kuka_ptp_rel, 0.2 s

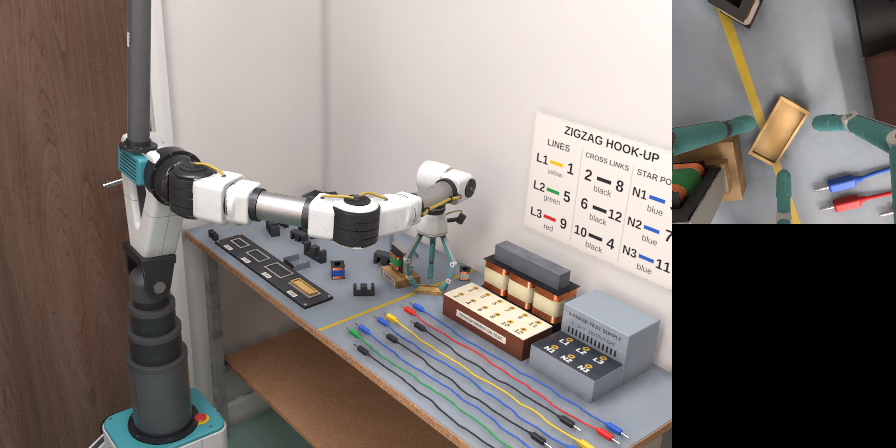R joints 92 59 -89 75 -92 87 -30, 613 -393 832, 0 0 -100, -70 -71 0, 62, tips 0 -38 200, 33 19 199, -32 18 199. Torso joints 270. Base. Camera -622 -1761 1837, 51 75 -42, 82 -57 0

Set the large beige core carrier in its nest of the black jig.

PTP_REL {A1 -0.97, A2 -0.12, A3 -0.14, A4 -0.24, A5 -0.23, A6 -1.07, A7 -0.10}
GRIP(62.9)
